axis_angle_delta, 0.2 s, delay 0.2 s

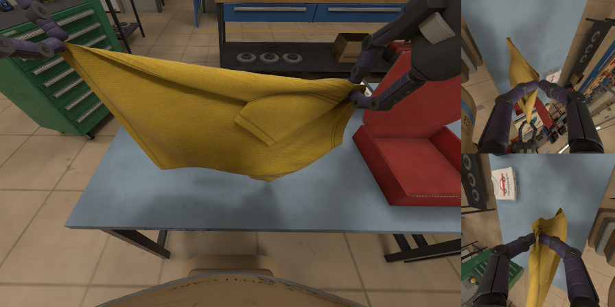R 339 -187 337, 49 0 -87, -87 0 -49, 0, tips 0 -10 144, 0 7 143. L 342 215 403, 48 -35 -80, 87 9 48, 0, tips 0 9 144, 0 -6 143. Base. Head 0 52. Camera 102 1 485, 61 0 -79, 0 -100 0

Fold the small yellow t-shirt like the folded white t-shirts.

right position: -1.4 0.2 2.5; rotation: -0.01 -1.00 0.02 3.1; thumb: 0.0 1.9 -1.0; index: 0.0 -2.6 -1.5
left position: -1.5 0.2 2.6; rotation: -0.58 -0.81 0.00 3.7; thumb: 0.0 -1.9 -1.0; index: 0.0 2.6 -1.6
base: 0.0 0.0 0.0
